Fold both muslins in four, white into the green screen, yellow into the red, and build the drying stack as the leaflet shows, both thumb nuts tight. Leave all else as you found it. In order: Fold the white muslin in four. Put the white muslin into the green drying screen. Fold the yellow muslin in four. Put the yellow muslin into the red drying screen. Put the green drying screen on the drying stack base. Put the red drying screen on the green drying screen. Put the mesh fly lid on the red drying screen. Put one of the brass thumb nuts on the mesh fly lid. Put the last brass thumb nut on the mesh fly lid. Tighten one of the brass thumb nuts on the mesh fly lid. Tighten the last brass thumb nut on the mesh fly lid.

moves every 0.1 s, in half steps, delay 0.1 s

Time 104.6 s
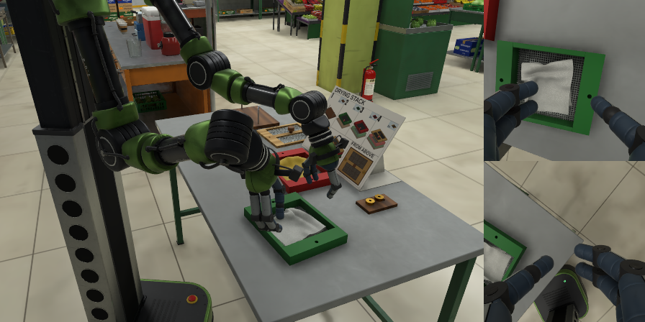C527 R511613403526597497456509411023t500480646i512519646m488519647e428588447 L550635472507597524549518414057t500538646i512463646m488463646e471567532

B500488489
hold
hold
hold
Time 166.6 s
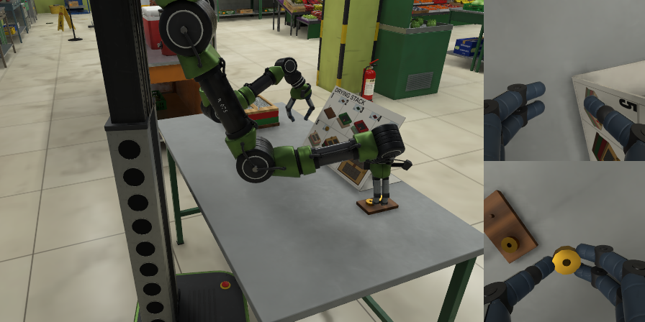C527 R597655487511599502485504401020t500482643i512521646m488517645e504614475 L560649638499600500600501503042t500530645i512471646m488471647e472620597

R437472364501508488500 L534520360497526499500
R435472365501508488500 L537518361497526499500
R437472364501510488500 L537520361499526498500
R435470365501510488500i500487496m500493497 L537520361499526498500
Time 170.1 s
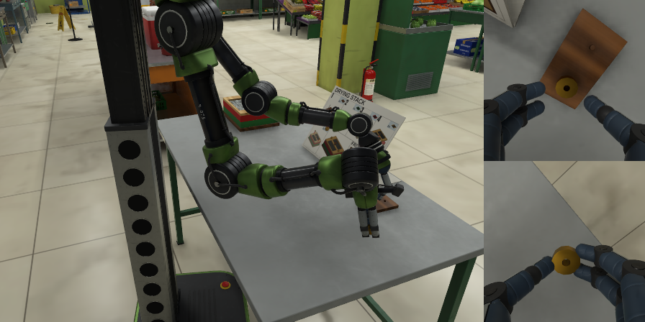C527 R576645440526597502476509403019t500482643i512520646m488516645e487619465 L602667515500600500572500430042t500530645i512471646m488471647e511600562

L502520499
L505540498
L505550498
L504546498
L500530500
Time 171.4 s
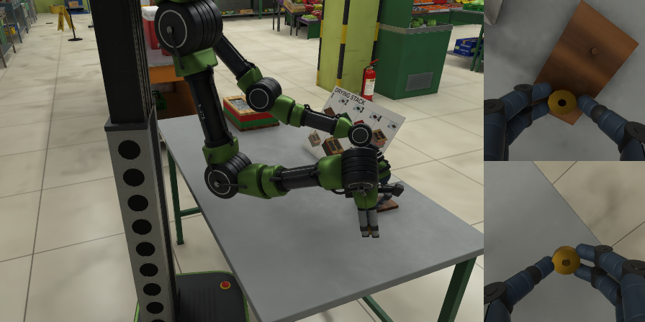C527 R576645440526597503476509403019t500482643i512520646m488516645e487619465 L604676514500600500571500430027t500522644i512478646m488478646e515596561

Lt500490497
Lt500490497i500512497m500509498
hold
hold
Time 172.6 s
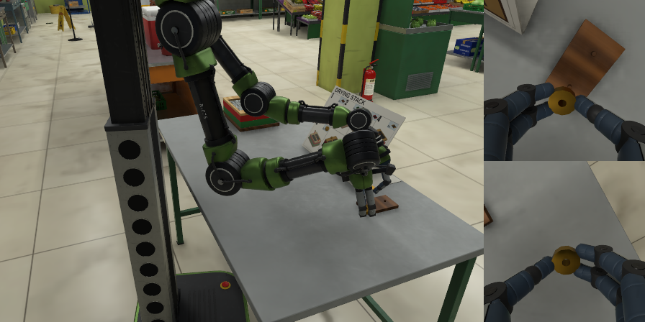C527 R578644462525597505496506400019t500482643i512520646m488516645e487620470 L602663519500600500574500432019t500518644i512481646m488482646e509602565

R513490647496460500500m500494499 L461458629500472500500
R513490647496462500500 L459462630501472502500
R513490647496462502500 L459462630501470502500
R511490648496460502500 L460462632501470502500
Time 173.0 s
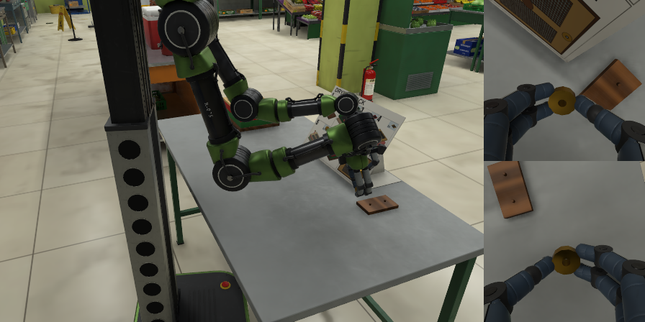C527 R580643485523597506517502402019t500482643i512520646m488516645e490619475 L597656538501600499583499444019t500518644i512481646m488482646e499610574

R511490648496460500500 L460462632501470502500
R511490648496460500500 L460464632501472502500
R511488648496462500500 L460464632501472502500
R511488648496462500500 L462464631500472500500
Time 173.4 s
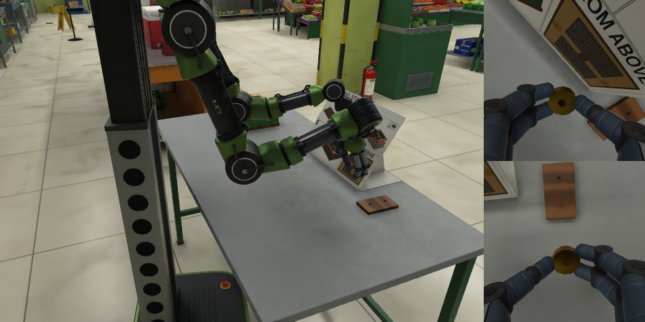C527 R583642509521597508538499407019t500482643i512520646m488516646e497617480 L591650558500600499591499458019t500518644i512481646m488482646e492615581

R511490648496460500500 L461464629500472500500
R513490647496460500500 L461462629502472499500
R513490647496460502500 L459464630503470501500
R512488644496462502500 L461462629503470501500
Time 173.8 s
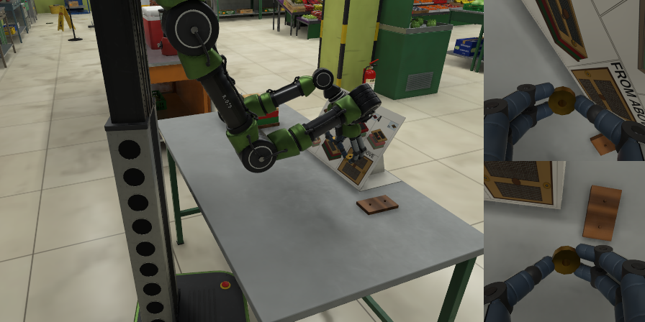C527 R585641532519598509557497418019t500482643i512520646m488516646e506613489 L585645579501600499596499472019t500518644i512481646m488482646e486617587

R509490629496466500500 L461464629501470502500
R506490607497472499500 L461464625501472502500
R503494571 L465466612500476500500
R501494537500490500500 L469470593502480499500
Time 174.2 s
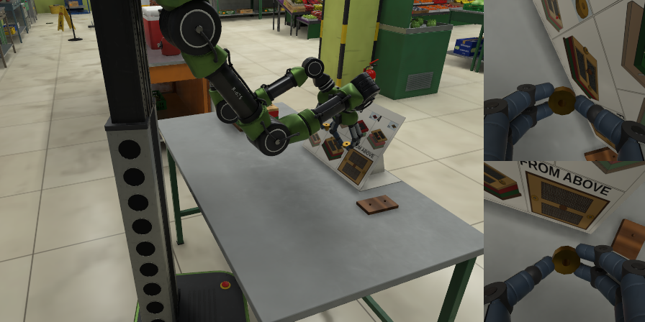C527 R587639555516598510572495431019t500482643i512520646m488516646e516605502 L579638602500600499599500489019t500518644i512481646m488482646e483618592

L479480560503486501500
R498498501
hold
hold
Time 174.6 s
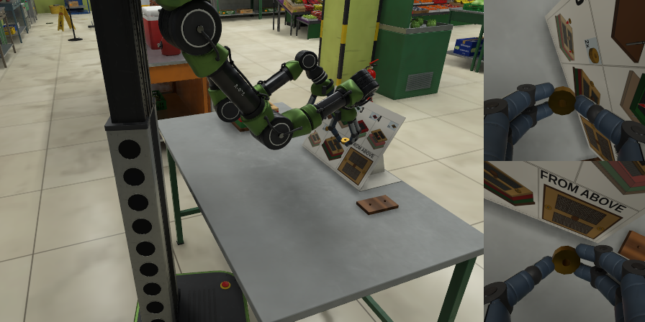C527 R588639558516598510574495433019t500482643i512520646m488516646e516604503 L576636611500600500600500497019t500518644i512481646m488482646e483618594

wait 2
L497498499
R497498497
R498498495t500510497m500493497 L498498496
hold
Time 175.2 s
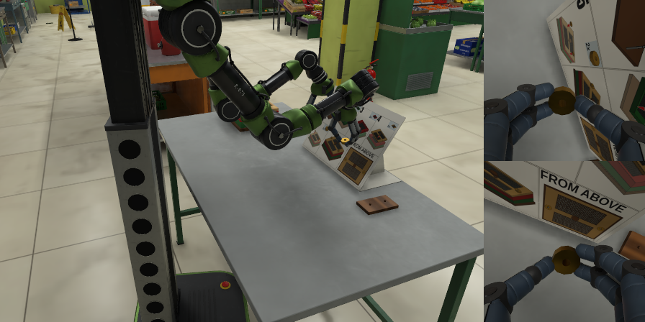C527 R588639558516598510574495433019t500482643i512520646m488516646e516604503 L576636612500600500600500497019t500518644i512481646m488482646e483618594

hold
hold
hold
B500502502
B498510510
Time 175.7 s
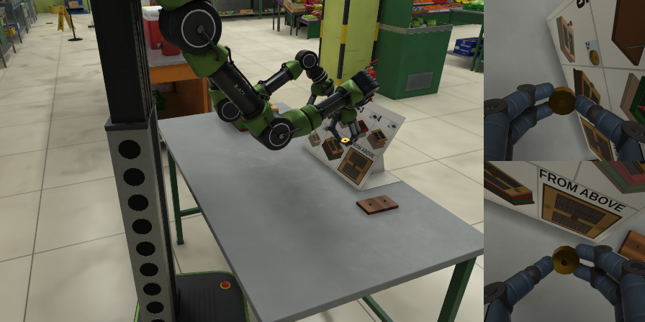C527 R588639557516598510574495433019t500481644i512520646m488516645e516604502 L576636612500600500600500497019t500518644i512481646m488482646e483618594

B496520520
L494498507497500499500 B493531530
B491540540
L493500510 B489548548
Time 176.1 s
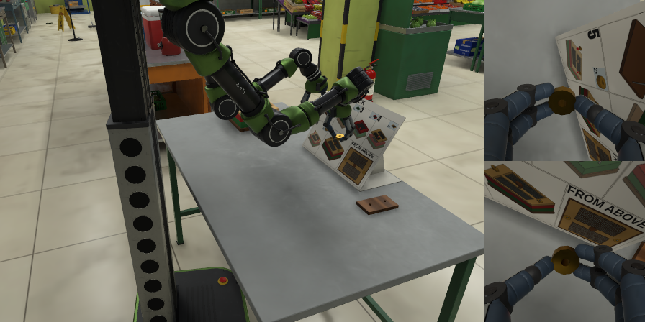C527 R583639576515598512579496438019t500481644i512520646m488516645e514604521 L567635629500600500600500504019t500518644i512481646m488482646e473618609

Lt500490497i500512496m500509497 B487554555
B486558559
B485560561
B485561562
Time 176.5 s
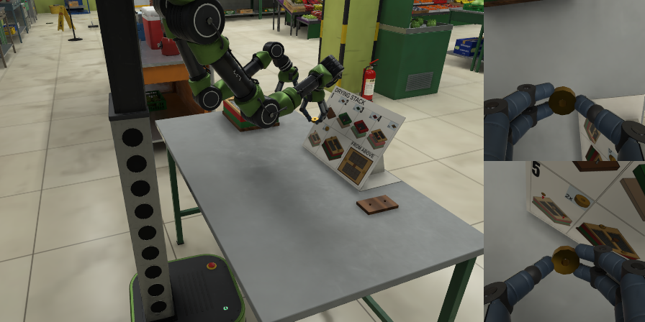C527 R567639616513598514587495450019t500481644i512520646m488516645e509604548 L544636667500600499598500518019t500519644i512481646m488483646e457618630

B485560561
B486557558
B487552552
B490545545
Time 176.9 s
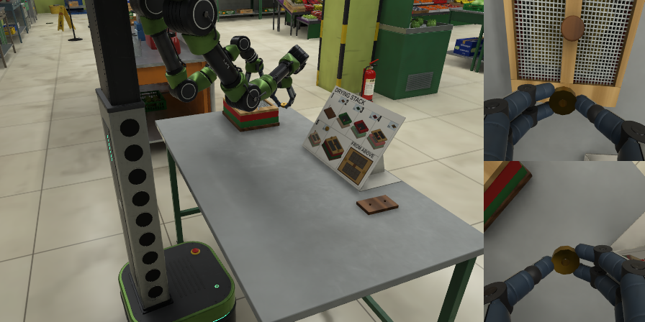C527 R536639667510598516595495469019t500481644i512520646m488516645e491604591 L504636712500600499593500537019t500519644i512481646m488483646e422618661

B492536537
B494527528
B496516517
B499506507
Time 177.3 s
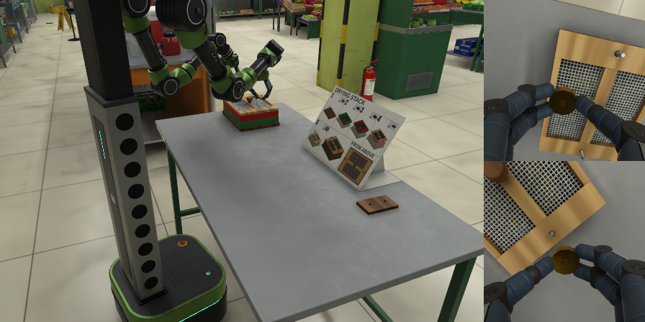C527 R518639689509598516597495478019t500481644i512520646m488516645e483604606 L482636730501600499589500546019t500519644i512481646m488483646e409618669

hold
hold
hold
hold
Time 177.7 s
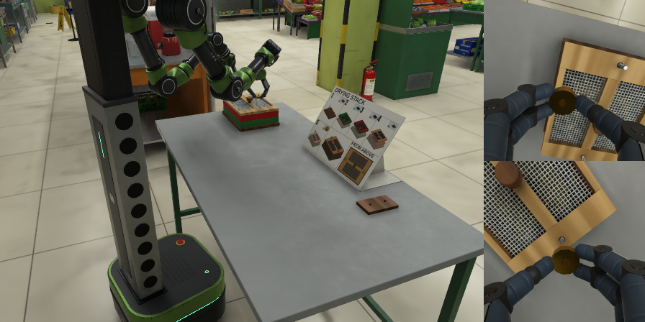C527 R517639690508598517598495479019t500481644i512520646m488516645e482604608 L480635731500600500588500547019t500519644i512481646m488483646e407618671

hold
hold
hold
hold
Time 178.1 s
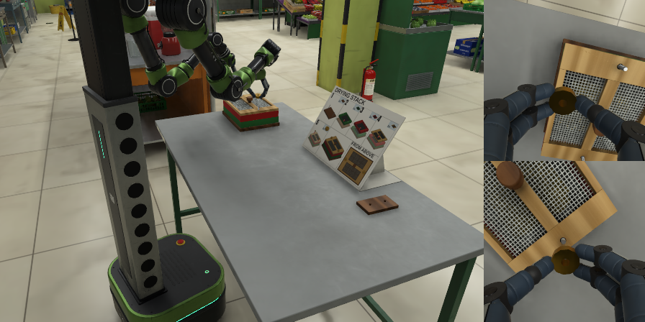C527 R516639691509598517598495479019t500481644i512520646m488516645e482604608 L479636732500600499588500547019t500519644i512481646m488483646e407618671

R503512492491500504500 L530512513
R503526492483500510500 L555526530
R505540491473500514500 L579538544
R508542492472502515500 L588544550
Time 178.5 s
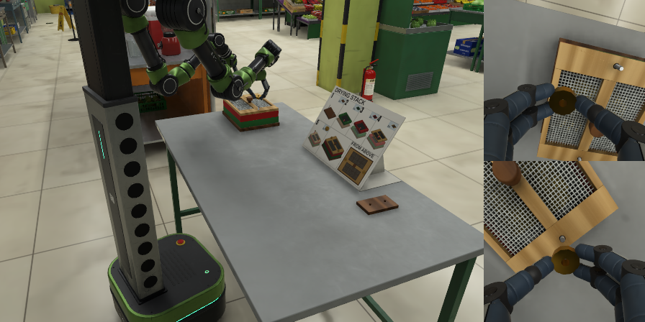C527 R517641690507599513598496479019t500481644i512520646m488516645e483603609 L483637734500600499588500547019t500519644i512481646m488483646e409617672

R505530491478502510500 L591544551
R501516493 L587542547
R499504494495500502500 L562528531
R498500495 L535514515
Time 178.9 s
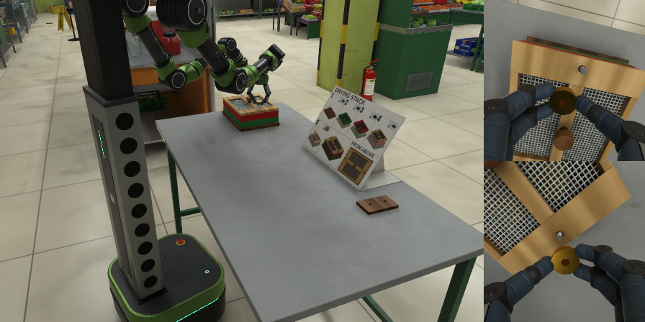C527 R518646689501600501598500479019t500481644i512520646m488516645e486598613 L497645742500600499588501547019t500519644i512481646m488483646e419612679

L513504505
hold
hold
hold
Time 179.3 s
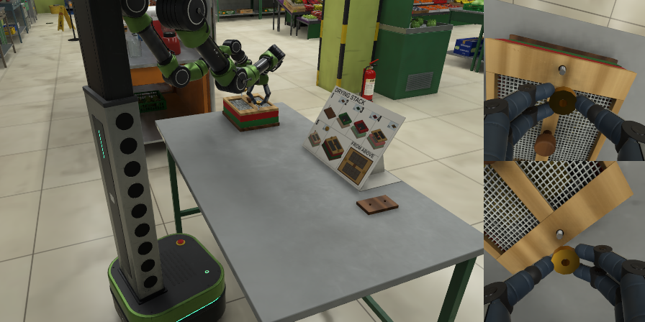C527 R517647689500600500598500479019t500481644i512520646m488516645e486598614 L501647744500600499588500547019t500519644i512481646m488483646e422611681

R493498503 L493498503502502499500
R488496508 L486498508
R486496508
hold
hold
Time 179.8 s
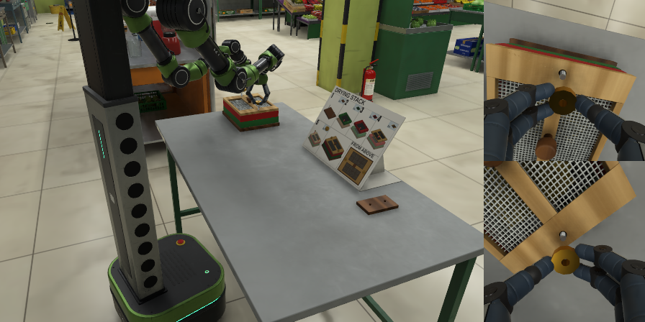C527 R516647690500600500598500479019t500481644i512520646m488516645e486597614 L500647746500600500589500546019t500519644i512481646m488483646e421611681

L497498499
hold
hold
R504504509 L491502509
R508510518 L487508519
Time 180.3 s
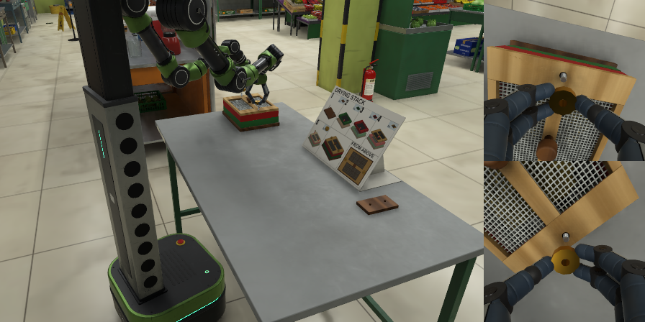C527 R516647691500600500598500479019t500481644i512520646m488516645e486597615 L499647746500600500589500546019t500519644i512481646m488483646e420611682

R509516520 L485514520
R506518513t500512496m500495498 L490516513
R502512505502500499500 L495514504
hold
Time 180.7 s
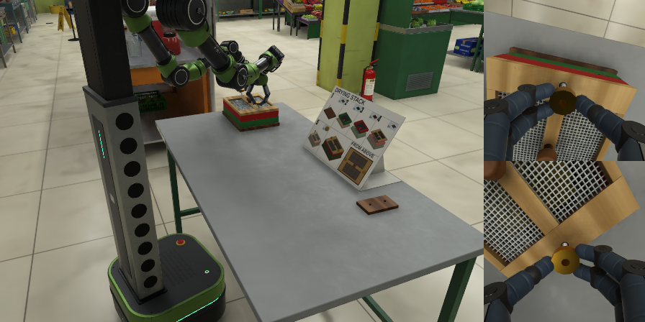C527 R517649694500600499598500479019t500481644i512520646m488516645e487594617 L498649749500600500589500546019t500519644i512481646m488483646e420611682

L498500496500500500500
R498500496
hold
hold
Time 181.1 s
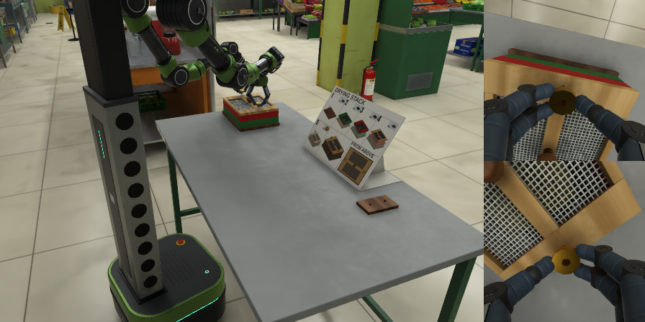C527 R517650694500600500598500479019t500482644i512520646m488516645e487594617 L497650749500600500589500546019t500519644i512481646m488483646e420611682

L499498498
R499502498 L499502498
R498506496 L499506498
R498510496 L499510498
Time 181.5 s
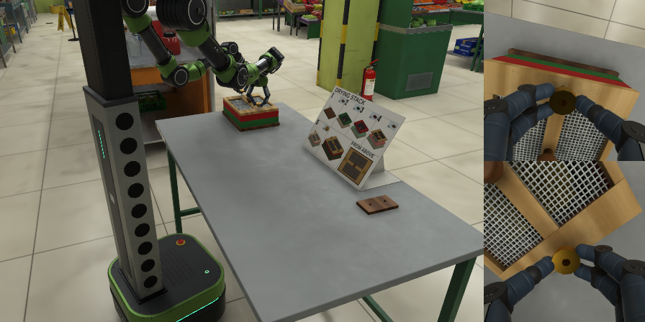C527 R517651694500600500598500479019t500482644i512520646m488516645e487594617 L497650749500600500589500546019t500519644i512481646m488483646e420611682

R498514496 L499512498
R498516496 L499514498
R499514498 L498514496
R499512498 L498512496
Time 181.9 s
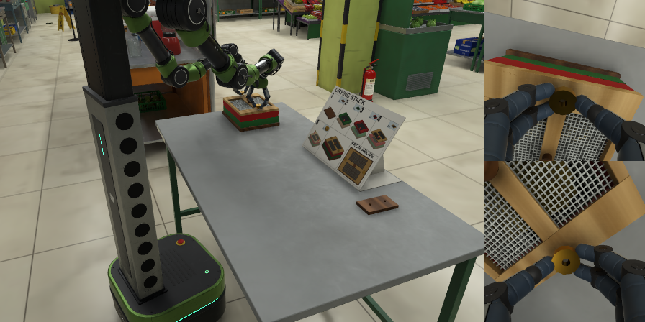C527 R517653694500600500598500479019t500482644i512520646m488516645e487595617 L498653749500600500589500546019t500519644i512481646m488483646e420611682

L498508496
hold
R501500497
hold
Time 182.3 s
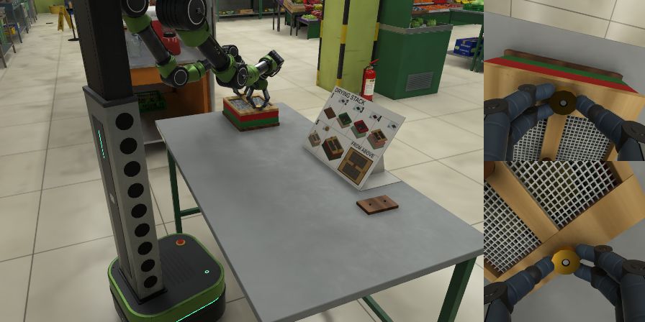C527 R517654694500600500598500479019t500482644i512520646m488516645e487594617 L497654749500600500589500546019t500519644i512482646m488483645e419611682

hold
R499500498500516500500 L499500498500516500500
R499498498500532500500 L499500498500530500500t500490497i500509497m500507497
R499498498500544500500 L499500498500544500500
R499498498501550502500 L499500498500548500500m500506498
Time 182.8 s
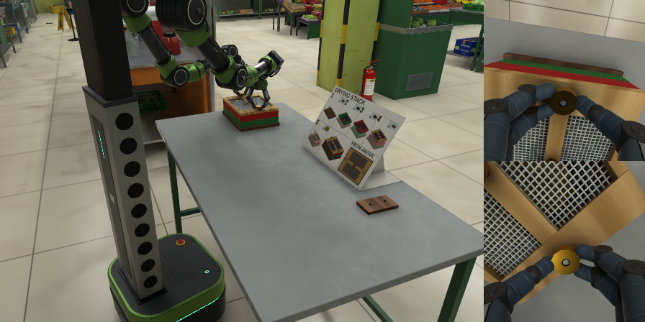C527 R517654694500600500594500467019t500482644i512520646m488516645e486596616 L497654749500600500594500535019t500519645i512482646m488483645e419611683

R499500498501552502500 L499500498500550500500
R499500498500554500500 L498500496500552500500
R499500498500554500500 L498500496500552500500
R499498498502552499500 L499500498500552500500
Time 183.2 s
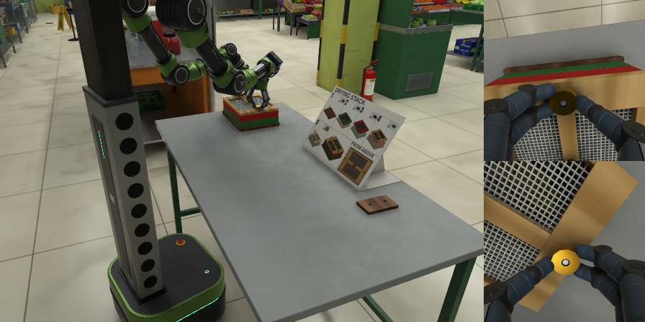C527 R517654694500600500583500445019t500482644i512520646m488516645e484600613 L497654749500600500599500512019t500519645i512482646m488483645e420610685

R499498498502552499500 L499500498500552500500
R499498498502552499500 L498500496500552500500
R499500498500552500500 L498498496500552500500
R502498499500552500500 L499500498500552500500
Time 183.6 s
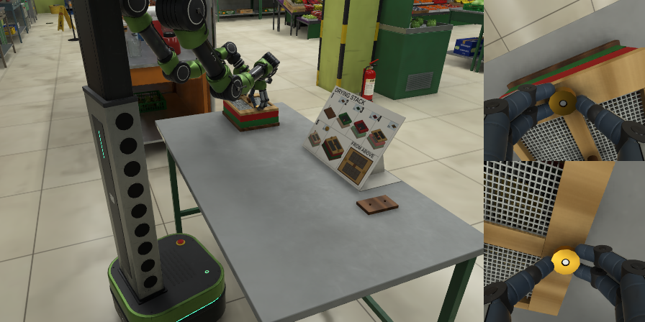C527 R517654694500600500562500421019t500482644i512520646m488516645e481604608 L497654749500600500598500481019t500519645i512482646m488483645e422607689

R501498497501552502500 L499500498500552500500
R501498497502552499500 L499498498500552500500
R501500497502554499500 L499500498500550500500
R501500497500554500500 L499500498500550500500
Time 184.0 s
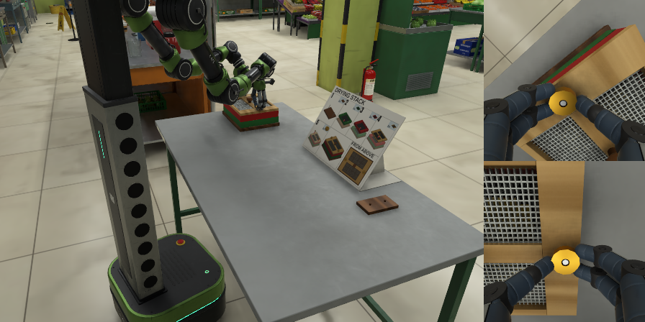C527 R517654694500600500540500409019t500481644i512520646m488516645e479606606 L497654749500600500590500457019t500519645i512482646m488483645e423605692

R501500497500552500500 L499498498500550500500
R501498497500552500500 L499498498500552500500
R501498497500552500500 L499498498500552500500
R501498497500552500500 L499500498500552500500
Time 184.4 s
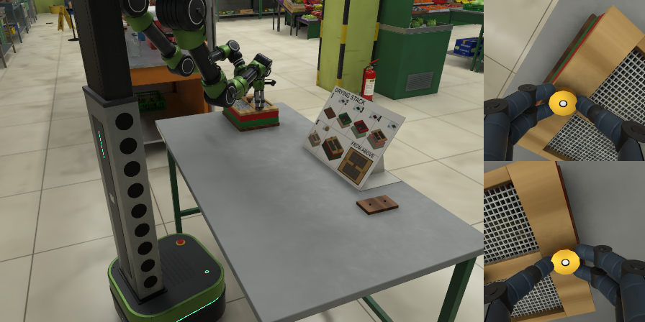C527 R517654695500600500513500401019t500481644i512520646m488516645e476609603 L497654749500600500575500434019t500519645i512482646m488483645e426602695

R501500497502552499500 L499498498500552500500
R501500497502550499500t500509497i500492498m500496499 L499500498500548500500t500493497i500506498m500505498
R503500497500536500500t500503499i500497499m500499500 L499500498500534500500t500497499i500502499m500502499
R504500498500512500500t500499500i500501500m500501500 L501500497500512500500t500501500i500499500m500499500
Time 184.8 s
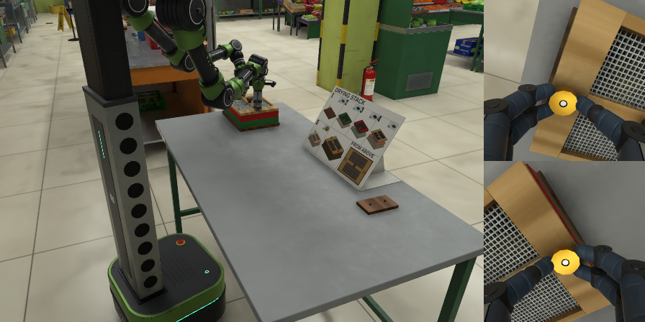C527 R517654695500600501485500401020t500481644i512520646m488516645e473610602 L497654749501600500555499417020t500519644i512482646m488483645e429598699

R503500497499464498500t500498500i500502500m500502500 L501500497501466502500t500502500i500498500m500498500
R503500497499418498500 L502500499501418502500t500502500i500498500m500497500
R501500497499384498500 L502498499501384502500m500498500
R499496498502368499500i500499500 L501496497500368500500
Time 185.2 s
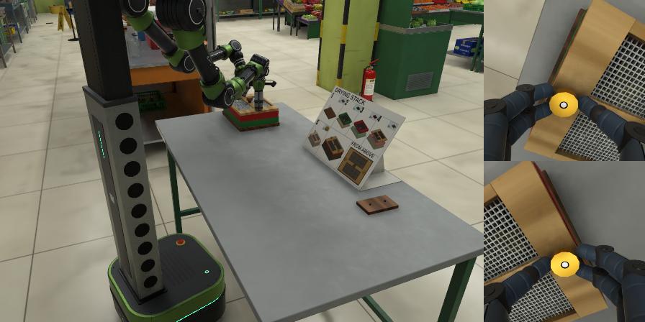C527 R517654695500600499505499400025t500479644i512522646m488518645e474610603 L497655749499600500570500429025t500522645i512479646m488481645e428599698

R497496499503360501500 L500496496499362498500
R495496498502358504500 L500496496501360497500
R497496497502358504500 L501496497501360497500
R497496497502366504500t500498501i500498501m500502501 L502496499503366497500t500498501i500502501m500501501
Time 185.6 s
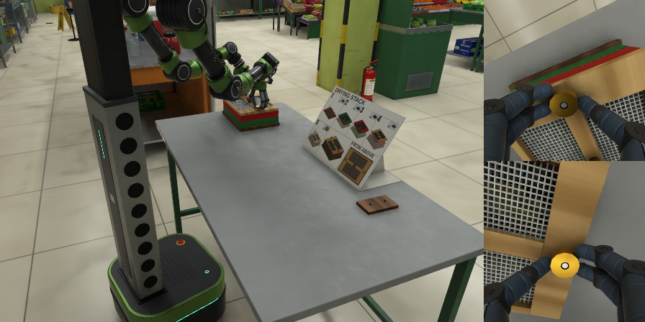C527 R517655694501600499577499437025t500478644i512521646m488519645e483601611 L497654749499600499600502505026t500523645i512479646m488480645e421609687

R497494497502404504500t500501500i500499500m500500501 L504496498503404497500t500499500i500500501m500499501
R497496497501452502500t500508498i500495499m500495499 L503496497503454497500t500495499i500503500m500503500
R497496499501520502500t500514495i500490497m500490497 L500498496502522499500t500490496i500507497m500508497
R499498498500576500500t500509497i500493498m500493498 L498498496500576500500t500488495i500509496m500510496
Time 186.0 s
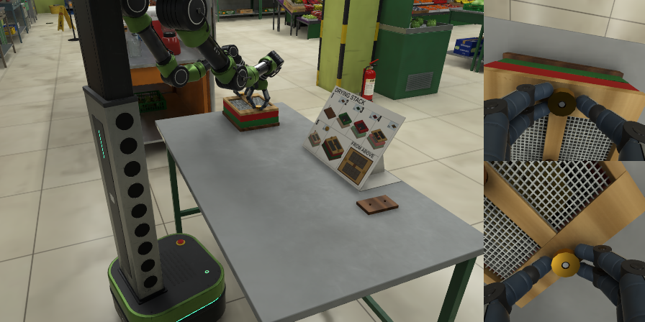C527 R517654694500600500596500471022t500480644i512520646m488518646e486596616 L498654750500600499591500542023t500520644i512480646m488479646e420611683

R499498498500614500500i500493498m500493498 L498498496500614500500t500492497i500507498m500507498
R499496498501632502500 L500496496499632498500t500490497i500508498m500508498
R499496498503638501500t500510498i500492498m500492498 L500496496499640498500t500488496i500509498m500509498
R499498498503640501500t500511496i500491497 L500496496499642498500
